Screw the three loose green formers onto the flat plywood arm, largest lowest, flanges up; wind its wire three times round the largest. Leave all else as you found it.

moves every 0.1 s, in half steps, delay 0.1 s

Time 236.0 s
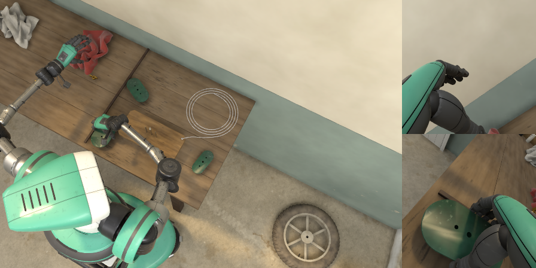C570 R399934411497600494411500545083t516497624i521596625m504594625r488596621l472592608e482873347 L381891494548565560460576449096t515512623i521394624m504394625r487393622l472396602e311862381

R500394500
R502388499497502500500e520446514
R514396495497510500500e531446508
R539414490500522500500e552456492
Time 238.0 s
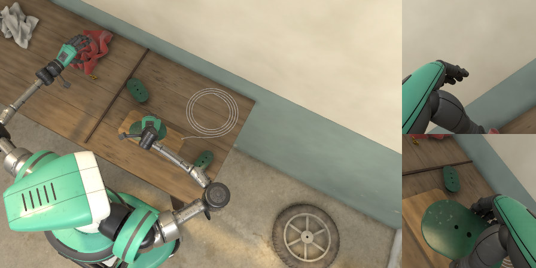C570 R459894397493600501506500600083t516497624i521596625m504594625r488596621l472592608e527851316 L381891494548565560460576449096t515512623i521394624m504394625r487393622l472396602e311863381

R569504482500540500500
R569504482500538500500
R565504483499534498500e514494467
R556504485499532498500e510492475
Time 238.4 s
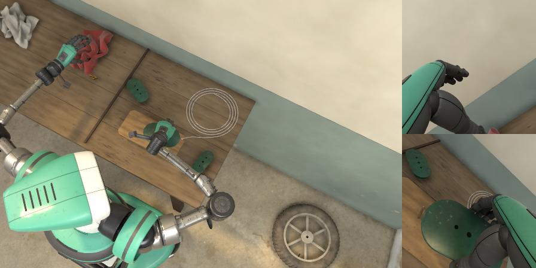C570 R474895393493600503534500594083t516497624i521596625m504594625r488596621l472592608e531851308 L381891494548565560460576449096t515512623i521394624m504394625r487393622l472396602e311863381

R543502489500526500500t499516501r500496501l500501500
R532502491500518500500
R522498494499512498500
hold
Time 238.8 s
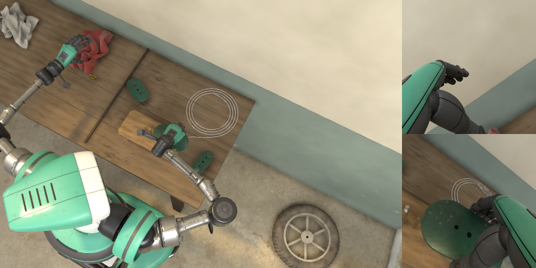C570 R482896391494600503548500588083t515497624i521596625m504594625r488596622l472593608e532851304 L381891494548565560460576449096t515512623i521394624m504394625r487393622l472396602e311863381

hold
Rr500497500
hold
R491500505
R476502513
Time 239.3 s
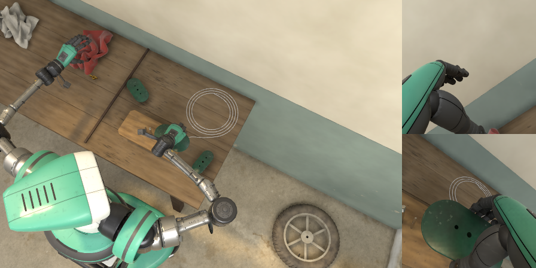C570 R482896391494600503548500588083t515497624i521596625m504594625r487596622l472593608e532851305 L381891494548565560460576449096t515512623i521394624m504394625r487393622l472396602e311863381

R459504523500498500500
R445504532499498498500
R438506536499498498500e466504567
R435506538e461500568
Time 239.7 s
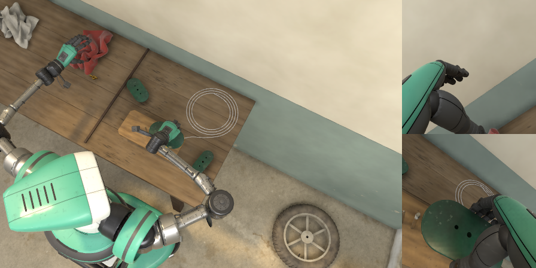C570 R472897396495600502547500588083t515497624i521596625m504594625r487596621l472593608e526852317 L381891494547565560460576449096t515512623i521394624m504394625r487393622l472396602e311863381

R438504536500498497500
R444504530
R454502524
R468504518500498500500
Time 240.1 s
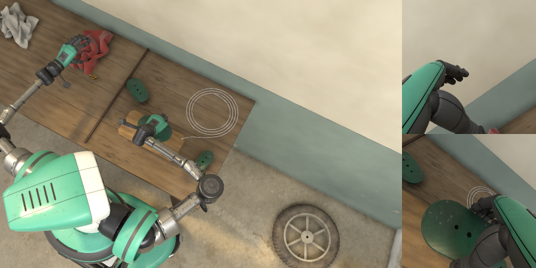C570 R460898404496600502546500589083t515497624i521596625m504594625r487596621l472593608e518853329 L381891494548565560460576449096t515512623i521394624m504394625r487393622l472396602e311863381

R479502513
hold
hold
hold
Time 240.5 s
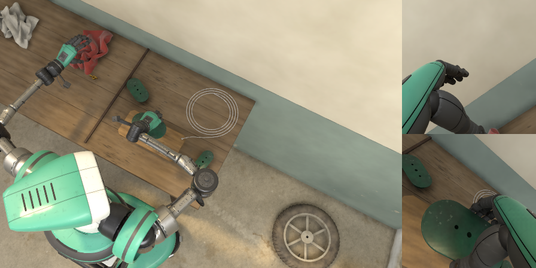C570 R456899406496600502545500589083t515497624i521596625m504594625r487596621l472593608e516854331 L381891494548565560460576449096t515512623i521394624m504394625r487393622l472396602e311863381

hold
hold
R499502498
R499508498
R500510500
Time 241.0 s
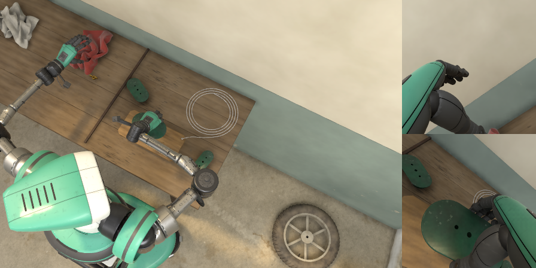C570 R456899406496600502545500589083t515497624i521596625m504594625r487596621l472593608e516854331 L381891494548565560460576449096t515512623i521394624m504394625r487393622l472396602e311863381

R502510499
R502510499
R499510498
R500510500
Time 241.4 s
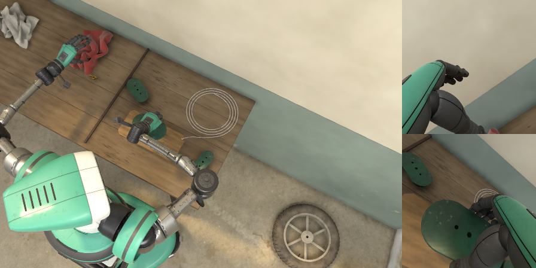C570 R456902406496600502545500589083t515497624i521596625m504594625r487596621l472593608e516855331 L381891494548565560460576449096t515512623i521394624m504394625r487393622l472396602e311863381

R500510500
R500510500
R499510498i499491501m501496500l500499500
R499510498e498498501
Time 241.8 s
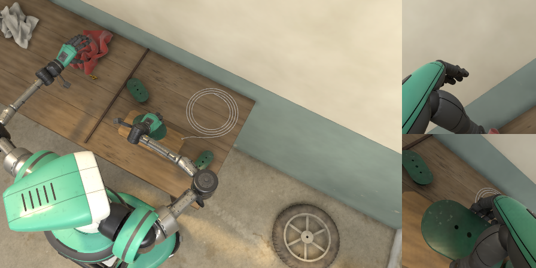C570 R456905406496600502545500589083t515497624i521596625m504594625r487596621l472593608e516856331 L381891494548565560460576449096t515512623i521394624m504394625r487393622l472396602e311863381

hold
R500500500
hold
hold
R500518500
